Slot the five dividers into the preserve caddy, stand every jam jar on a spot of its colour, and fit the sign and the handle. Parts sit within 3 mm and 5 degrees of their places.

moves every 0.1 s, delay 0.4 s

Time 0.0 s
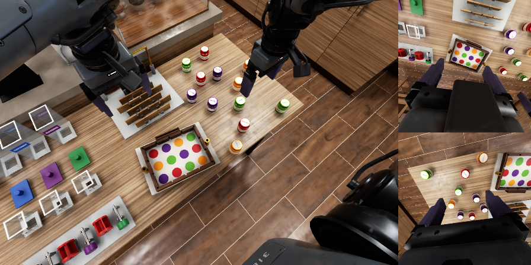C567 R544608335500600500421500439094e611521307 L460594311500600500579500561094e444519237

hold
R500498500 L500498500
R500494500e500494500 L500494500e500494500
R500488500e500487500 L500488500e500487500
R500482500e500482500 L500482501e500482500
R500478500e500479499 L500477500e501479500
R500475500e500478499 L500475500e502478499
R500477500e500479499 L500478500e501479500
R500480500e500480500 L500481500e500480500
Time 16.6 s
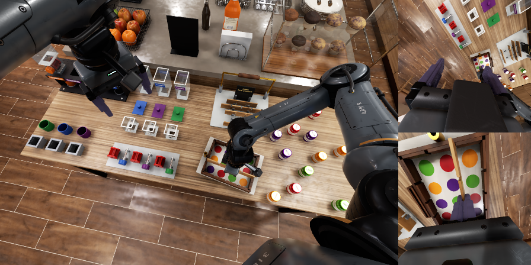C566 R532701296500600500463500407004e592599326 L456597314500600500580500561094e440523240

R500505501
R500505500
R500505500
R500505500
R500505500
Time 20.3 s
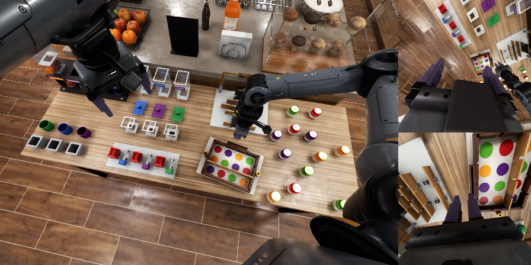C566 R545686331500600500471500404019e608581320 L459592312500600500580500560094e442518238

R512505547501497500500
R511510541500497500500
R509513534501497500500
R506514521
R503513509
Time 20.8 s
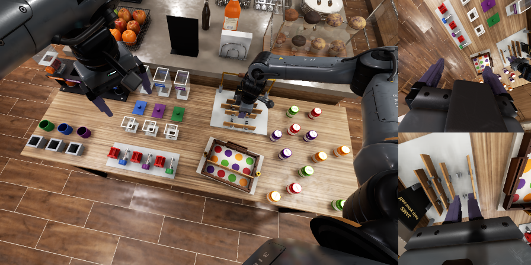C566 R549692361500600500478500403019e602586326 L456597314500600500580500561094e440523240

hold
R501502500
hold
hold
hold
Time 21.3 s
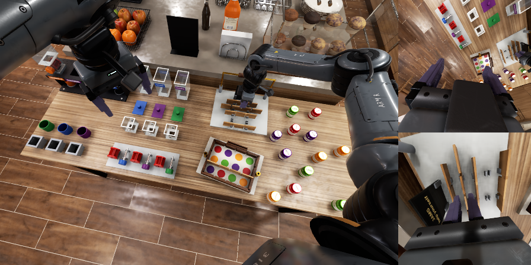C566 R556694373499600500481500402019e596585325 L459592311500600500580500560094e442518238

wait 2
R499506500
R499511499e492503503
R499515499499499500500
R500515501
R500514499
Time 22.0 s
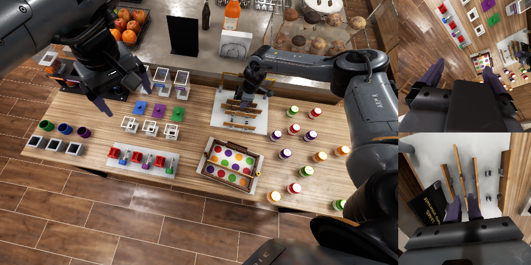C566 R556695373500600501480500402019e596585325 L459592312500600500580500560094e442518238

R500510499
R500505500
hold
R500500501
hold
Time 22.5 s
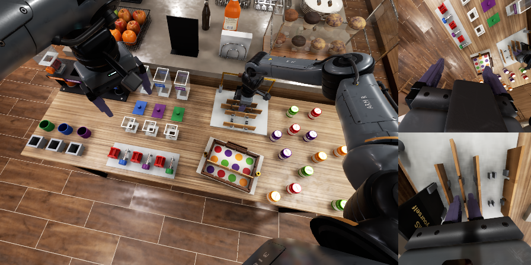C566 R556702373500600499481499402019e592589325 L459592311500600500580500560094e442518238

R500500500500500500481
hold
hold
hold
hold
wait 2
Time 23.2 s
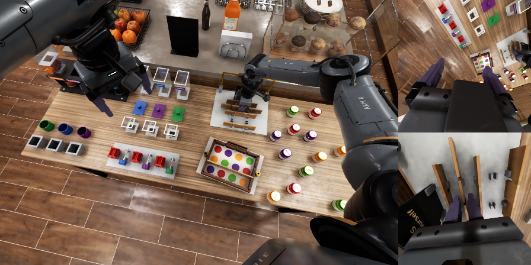C566 R556704373500600500481499402019e591590325 L459592312500600500580500560094e442518238

hold
R500490500
R500480500
R500471499
R499467495500501500500
R497470487500502499500
R495479477500502499500
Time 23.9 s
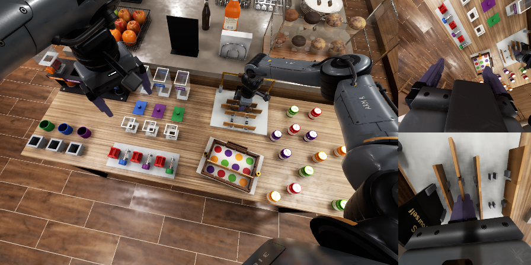C566 R556702373500600500481500402004e592589325 L459592311500600500580500560094e442518238

R492489466500503500500
R490495457499504501500
R488499453499503500500
R488501452500503500500
R488502452500504500500e507498497
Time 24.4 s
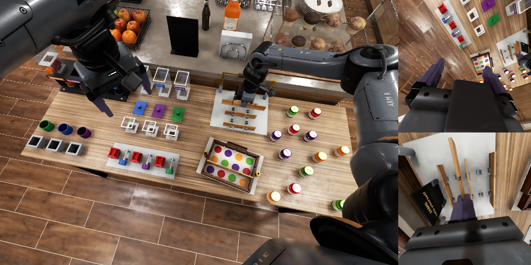C566 R555687367500600501479501402004e602581324 L459592312500600500580500560094e442518238

R489503452499504500500
R488502453499503500500
R489502451499503500500
R489503452500504500500
R489504453500504500500
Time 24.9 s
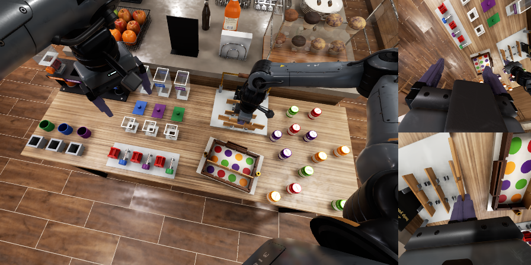C566 R548686342500600501472501404004e609580320 L459592311500600500580500560094e442518238

R489509458499503500500
R491513466499503500500
R495513480
R498512492
R500507499
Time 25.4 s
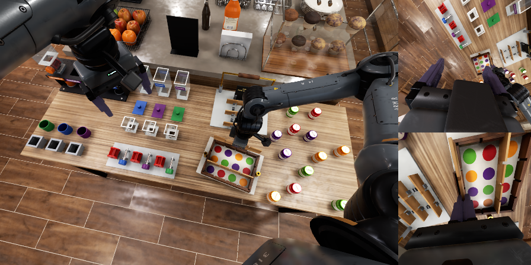C566 R542687315500600501465501406004e607584321 L459592312500600500580500560094e442518238

hold
hold
hold
hold
hold
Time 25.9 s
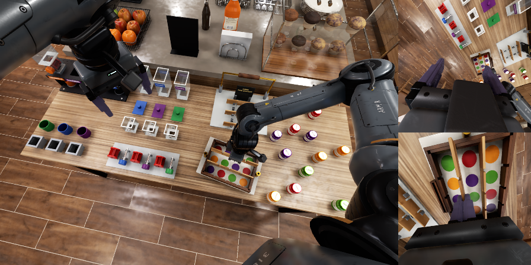C566 R539693305500600500463500407004e603589321 L459592311500600500580500560094e442518238

hold
R500501500
R500504501501501501500
R500505500
R500504499500500500500
R500503500
R500502501
R501502501
R500502500
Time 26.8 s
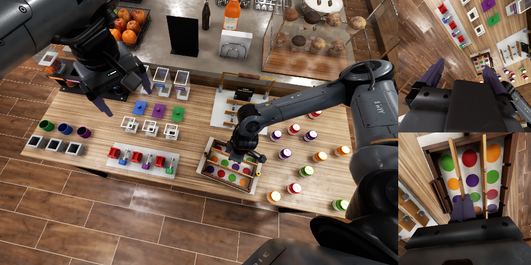C566 R539694305499600500462500407004e603590321 L459592311500600500580500560094e442518238

R500503500
R500505500e496499502
R500505500e496499502
R499505500
R500505500
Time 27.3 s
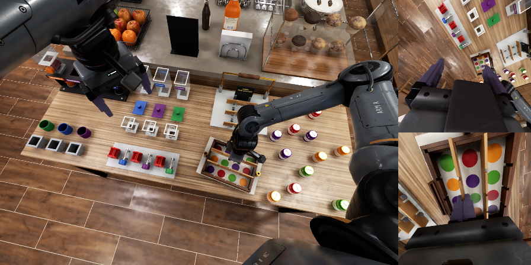C566 R539696305499600500462500407004e603590321 L459592311500600500580500560094e442518238

R500505500
R500505500
R500506500
R500506500
R500505500
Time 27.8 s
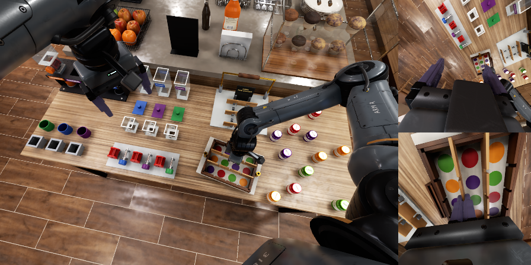C566 R537703308500600500463500407004e599595325 L456597314500600500580500561094e440523240

hold
hold
R500500500
hold
hold
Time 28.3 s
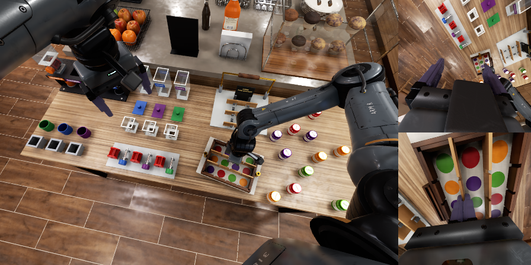C566 R539701305500600500462500407004e601592321 L459592312500600500580500560094e442518238

hold
hold
hold
hold
hold
R500500500500500500515
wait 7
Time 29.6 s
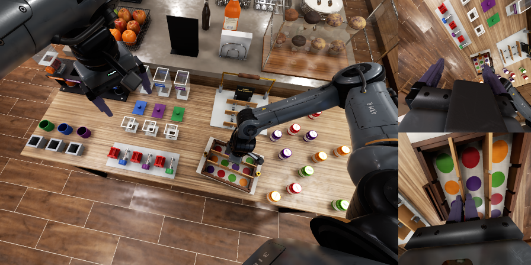C566 R537706308500600500463500407017e598597325 L456597314500600500580500561094e440523240

R500491500
R500482500
R501476502500499500500
R502474505
R504477513500498500500
R507483521500497500500
R511490530500496499500
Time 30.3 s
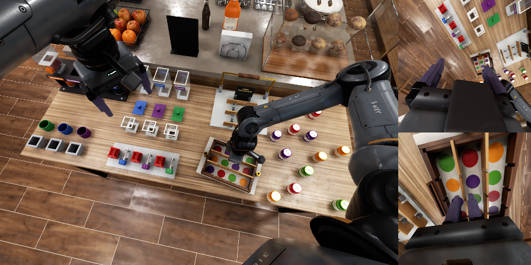C566 R537701308499600500464500407019e599595325 L456597314500600500580500561094e440523240

R513496538500495499500
R514500543500495500500
R515503546500495500500
R516505547500495500500
R515507545500495500500e498496502
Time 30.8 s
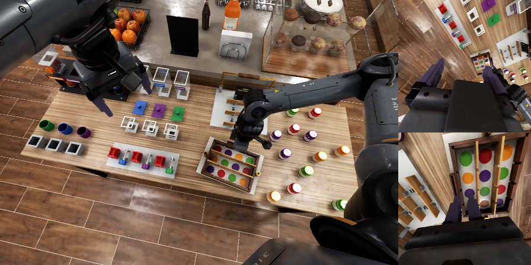C566 R541691320500600500469500405019e605588324 L456597314500600500580500561094e440523240

R512510537500495500500
R508512528500496500500
R505514515501498500500
R503512506501499500500
R501507501
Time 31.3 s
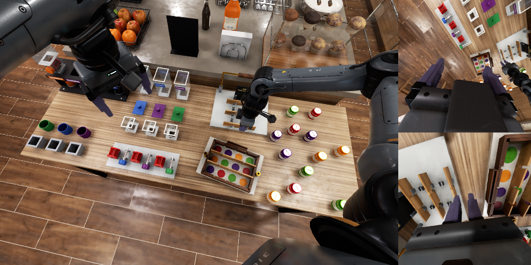C566 R549694345500600500479500402019e608585323 L456597314500600500580500561094e440523240

hold
hold
hold
hold
hold
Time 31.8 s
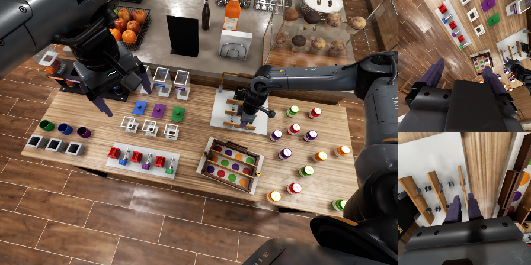C566 R554695348500600500481500402019e608582320 L459592312500600500580500560094e442518238

hold
R495506501
R491513502
R492515501
R498513500
R501512500
R500510500
R500506500
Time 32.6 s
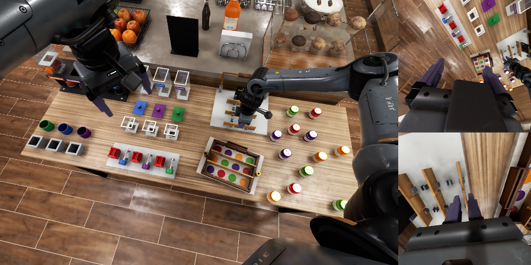C566 R551698348500600500481500402019e605584321 L459592311500600500580500560094e442518238

hold
R500500500
hold
R500500500500500500481
hold
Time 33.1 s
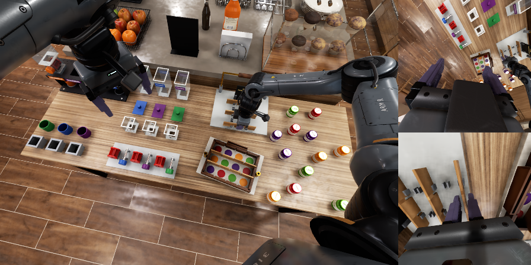C566 R551703348500600500481500402019e603587322 L459592312500600500580500560094e442518238

hold
hold
hold
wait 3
R500488500
R500476500500499500500
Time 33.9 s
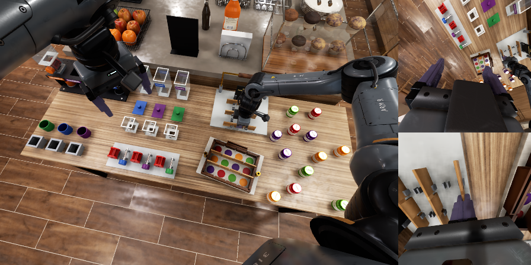C566 R551703348500600500481500402004e603587322 L459592312500600500580500560094e442518238

R500467499500496500500
R499463496500492500500
R500469489499486500500
R499479482499483500500
R499488476500482500500
R499493473500481500500e507493497
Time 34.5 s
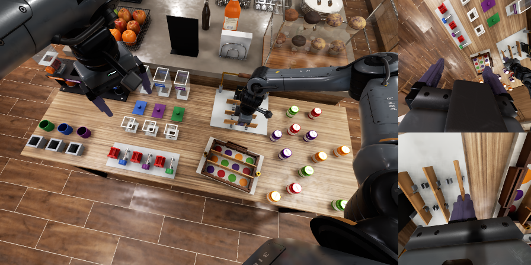C566 R551694348500600501483500401004e606583321 L459592311500600500580500560094e442518238

R499496472500481500500
R499498473500482500500
R500500471500482499500
R499500471500481500500
R498500472499481500500
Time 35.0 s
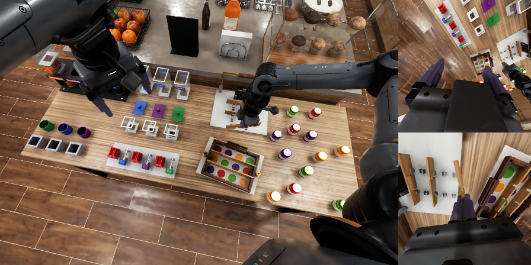C566 R551683337500600500515500401004e612578319 L459592311500600500580500560094e442518238

R499500472499482500500
R499500472500482500500
R500500471500481500500
R499500472500481500500
R498501472500482500500
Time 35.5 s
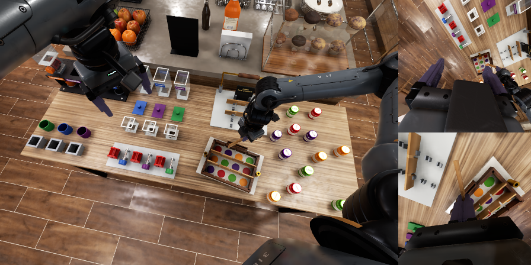C566 R547687326500600500547500412004e612582321 L456597314500600500580500561094e440523240

R498503472500482500500
R499505473500481500500
R500509477500482500500
R500513481500485500500e491508503
R499515489500491500500e492506504
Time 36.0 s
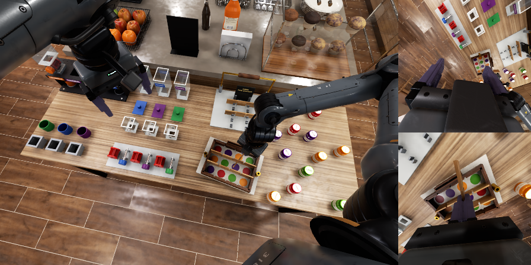C566 R547687310500600500575500434004e611584321 L456597314500600500580500561094e440523240

R499513497500496500500
R500508500
hold
hold
hold
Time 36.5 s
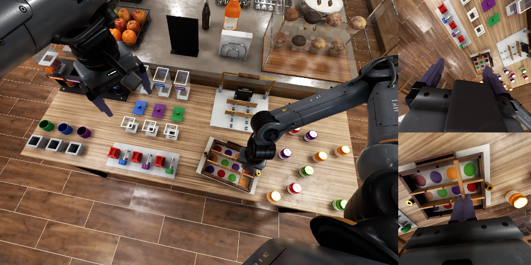C566 R546693297500600500593500462004e607588323 L456597314500600500580500561094e440523240

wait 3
R500501501
R500503501
R500504500
R500505499
R500505500
R500505500
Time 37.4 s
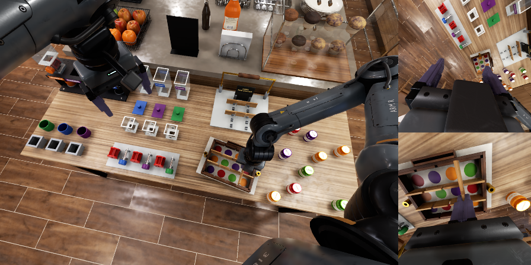C566 R546695298500600500593500463004e607589323 L456597314500600500580500561094e440523240

R500506500
R500506500
R500505500
R500505500
R500505500
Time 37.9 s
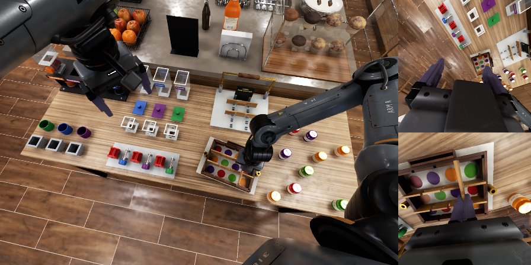C566 R546698298500600500593500463004e606591323 L456597314500600500580500561094e440523240

R500505500
R500506500
R500506500
R500505500
R500505500
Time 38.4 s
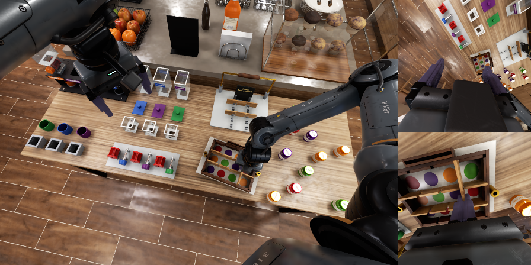C566 R546701297500600500593500463004e605592323 L456597314500600500580500561094e440523240

R500505500
R500505500
R500506500
R500505500
hold
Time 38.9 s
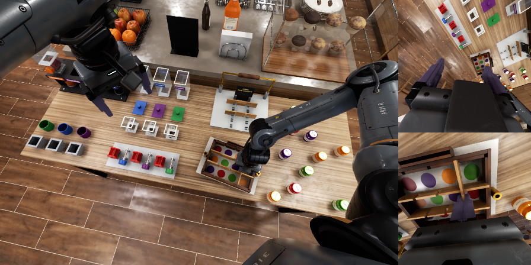C566 R547704297500600500593500463004e605594323 L456597314500600500580500561094e440523240

hold
R500500500
hold
hold
hold
R500500500500500500515
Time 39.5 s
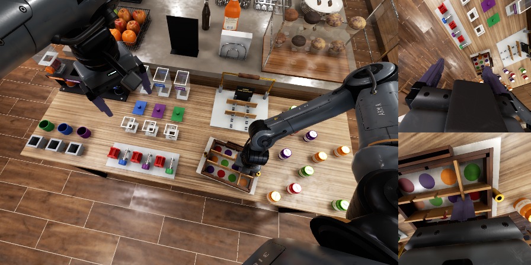C566 R546706297500600500593500463004e604594323 L456597314500600500580500561094e440523240

hold
hold
hold
hold
hold
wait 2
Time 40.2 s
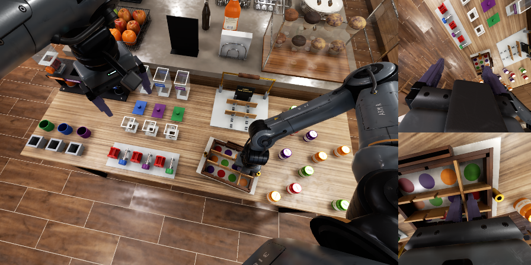C566 R547706297500600500593500463019e604594323 L456597314500600500580500561094e440523240

R500491500
R500480501500501500500
R501473505500505500500
R501470509500510500500
R502476518500515500500
R503485528500517500500
R504492534499518500500
R504497535499518500500
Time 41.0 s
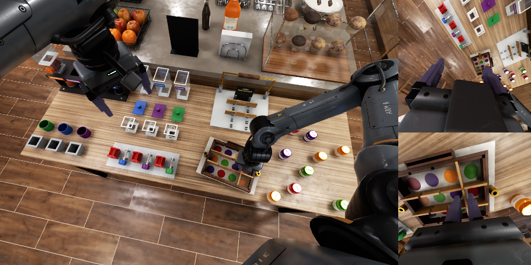C566 R546700298500600500592500462019e607591322 L456597314500600500580500561094e440523240

R504500535500518500500
R503501535500518500500
R504502534500518500500
R504502535500518500500
R504502535500518500500
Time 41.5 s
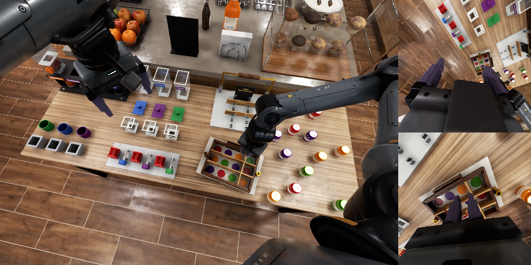C566 R548691313500600500574500433019e613585320 L456597314500600500580500561094e440523240

R503501535501518500500
R503501534501518499500e491498506
R504502534500518499500
R503502535500518500500
R504502534500518500500
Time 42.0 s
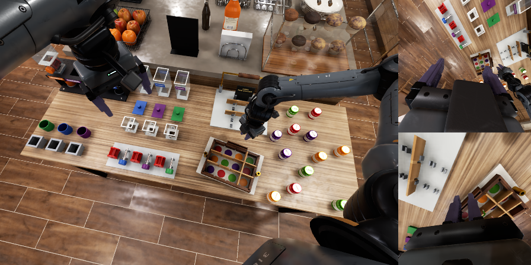C566 R550692333499600499547500412019e612584321 L456597314500600500580500561094e440523240

R503503534500518500500
R504505534500518500500
R504509531501516500500
R503512526501515500500
R501513515500511500500
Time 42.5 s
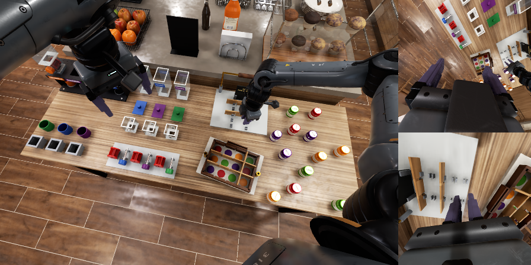C566 R555688349500600500512500401019e610579320 L459592311500600500580500560094e442518238

R500511506500505500500
R500506501
R501502500
hold
hold
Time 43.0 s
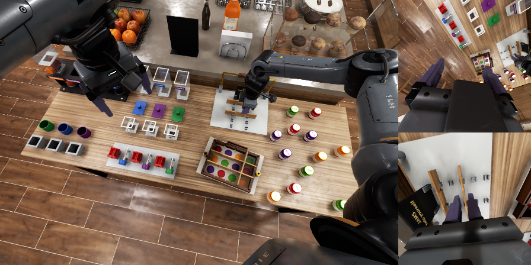C566 R557692364500600500484500401019e603583323 L459592312500600500580500560094e442518238

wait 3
R495506501
R491512501
R493515500
R498514500
R500512500
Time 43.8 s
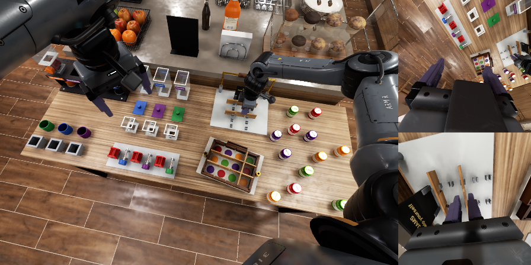C566 R557695364500600500482500402019e602584323 L459592312500600500580500560094e442518238

R500510500
R500506501
hold
hold
hold
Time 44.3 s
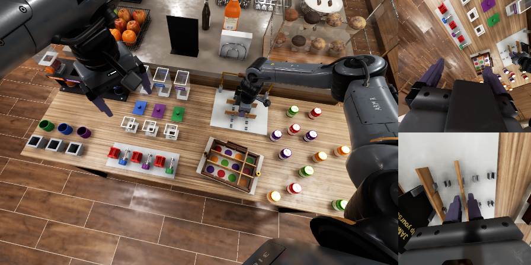C566 R554702365500600499482499402019e597588324 L459592311500600500580500560094e442518238

R500499500500500500481
hold
R500500500
hold
hold
hold
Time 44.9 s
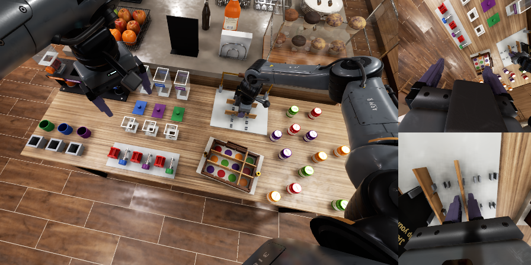C566 R554703365500600500482500402019e597589324 L459592312500600500580500560094e442518238

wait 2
R500489500
R500476499
R499465498500496500500e513480500
R498461495500492500500
R494468488500487500500
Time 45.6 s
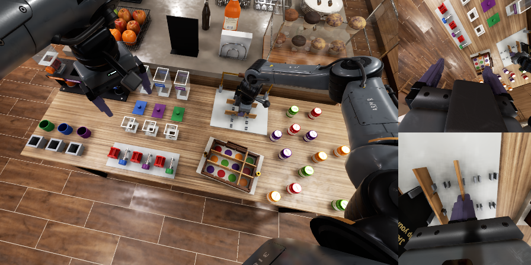C566 R555703365500600500482500402004e597589324 L459592312500600500580500560094e442518238

R490479479500484500500
R487488472500482500500
R485493470500481500500
R485497468499481500500
R485499468499482500500
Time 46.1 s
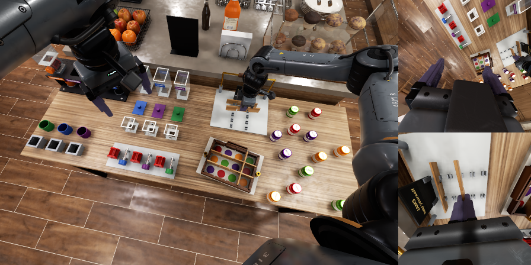C566 R550692366500600500491500400004e601585326 L456597314500600500580500561094e440523240

R485501469500482500500
R485501469500481500500
R485500468500481500500e491499504
R484500468500482500500e489499505
R484500469500482500500e489504504
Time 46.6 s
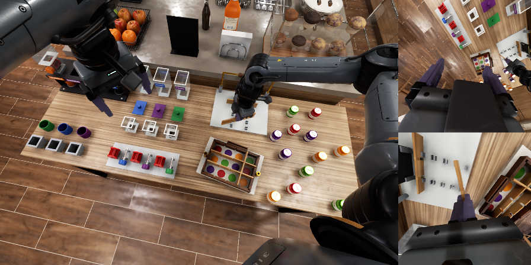C566 R542687348500600500530500405004e603584326 L456597314500600500580500561094e440523240

R485500469499481500500
R485499469499481500500
R485500469500482500500
R485502468500482500500
R485505469500481500500
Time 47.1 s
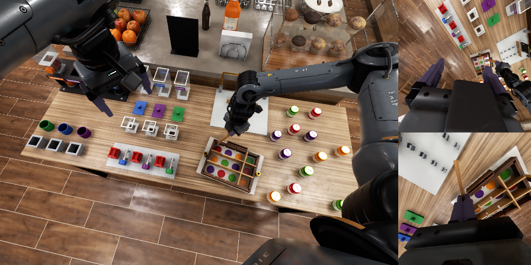C566 R537682329500600501558501419004e602580324 L459592312500600500580500560094e442518238

R487509473500482500500
R490513478500485500500
R494515488500491500500
R498515497500496500500e493506500
R500509500e496500501
